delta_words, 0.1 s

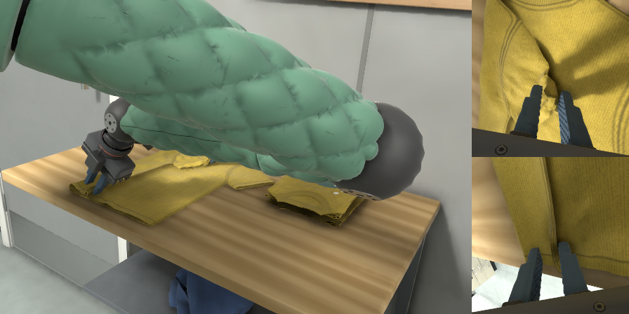R -293 435 888, -46 83 31, 69 55 -47, 20. L -45 432 1090, -45 84 31, 69 55 -47, 20. Base. Camera 1283, 2 37 93, 100 -5 0

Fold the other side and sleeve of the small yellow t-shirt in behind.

R right 6 near 5 tipnear 3 tipright 5 L right 6 down 1 near 5 tipnear 4 tipright 6 B500500500
